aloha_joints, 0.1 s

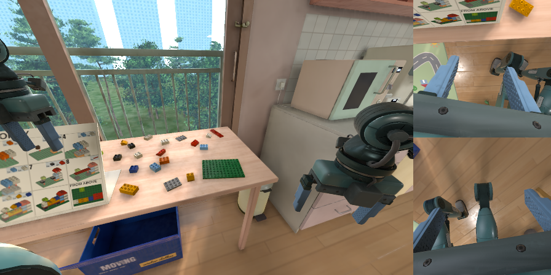R joints 104 54 -88 122 -75 97 -111, 366 -198 169, 0 0 -100, 0 -100 0, 110. L joints 21 125 -13 102 124 -94 16, 303 489 278, 1 0 -100, 23 -97 0, 62. Torso joints 248. Base. Head 14 29. Camera 116 21 462, 85 20 -48, 23 -97 0
[0.374, 2.187, -0.224, 1.779, 2.171, -1.640, 0.271, 0.56, 1.822, 0.944, -1.528, 2.129, -1.315, 1.699, -1.937, 1.00, 0.248, 0.000, 0.000, 0.000, 0.236, 0.507]

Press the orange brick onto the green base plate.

[0.372, 2.188, -0.221, 1.779, 2.172, -1.640, 0.272, 0.56, 1.821, 0.946, -1.528, 2.127, -1.315, 1.699, -1.940, 1.00, 0.248, 0.053, -0.004, -0.088, 0.236, 0.508]
